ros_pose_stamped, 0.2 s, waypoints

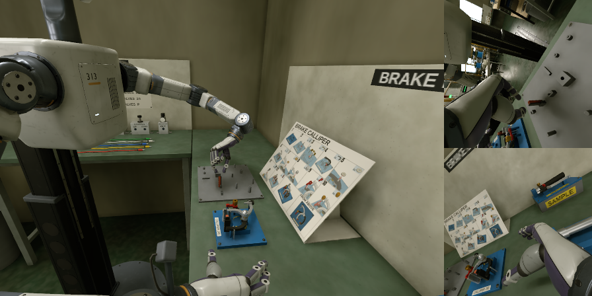R 538 -264 84, 18 91 -36, 98 -20 0, 96, tips 15 -12 123, 21 106 124, 4 106 125, -13 107 122, -28 104 102. L 466 148 84, 7 -50 -86, 98 18 -2, 9, tips 15 -30 124, 16 -64 125, 6 -44 74, -10 -40 66, -21 -39 59. Base. Camera 520 -575 474, -6 93 -37, 100 8 2
right_pose: {position: {x: 0.5379, y: -0.2642, z: 0.0839}, orientation: {x: -0.638, y: -0.524, z: -0.436, w: 0.357}}
right_gripper: {position: 0.0960}
right_thumb: {thumb_x: 0.0150, thumb_y: -0.0121, thumb_z: 0.1231}
right_index: {index_x: 0.0211, index_y: 0.1057, index_z: 0.1242}
right_middle: {middle_x: 0.0040, middle_y: 0.1063, middle_z: 0.1253}
right_ring: {ring_x: -0.0125, ring_y: 0.1067, ring_z: 0.1216}
right_little: {little_x: -0.0281, little_y: 0.1044, little_z: 0.1022}
left_pose: {position: {x: 0.4661, y: 0.1478, z: 0.0840}, orientation: {x: 0.617, y: 0.743, z: -0.175, w: 0.193}}
left_gripper: {position: 0.0089}
left_thumb: {thumb_x: 0.0150, thumb_y: -0.0299, thumb_z: 0.1243}
left_index: {index_x: 0.0155, index_y: -0.0637, index_z: 0.1255}
left_middle: {middle_x: 0.0065, middle_y: -0.0438, middle_z: 0.0745}
left_ring: {ring_x: -0.0097, ring_y: -0.0402, ring_z: 0.0659}
left_little: {little_x: -0.0209, little_y: -0.0394, little_z: 0.0594}
base: {forward: 0.0000, left: 0.0000, turn_left: 0.000}

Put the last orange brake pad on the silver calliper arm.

right_pose: {position: {x: 0.5378, y: -0.2642, z: 0.0840}, orientation: {x: -0.638, y: -0.524, z: -0.436, w: 0.357}}
right_index: {index_x: 0.0211, index_y: 0.1056, index_z: 0.1243}
right_ring: {ring_x: -0.0126, ring_y: 0.1067, ring_z: 0.1216}
left_pose: {position: {x: 0.4660, y: 0.1476, z: 0.0832}, orientation: {x: 0.619, y: 0.741, z: -0.179, w: 0.190}}
left_gripper: {position: 0.0093}
left_thumb: {thumb_x: 0.0151, thumb_y: -0.0293, thumb_z: 0.1243}
left_index: {index_x: 0.0154, index_y: -0.0637, index_z: 0.1255}
left_middle: {middle_x: 0.0064, middle_y: -0.0439, middle_z: 0.0742}
left_ring: {ring_x: -0.0098, ring_y: -0.0402, ring_z: 0.0657}
left_little: {little_x: -0.0215, little_y: -0.0395, little_z: 0.0589}
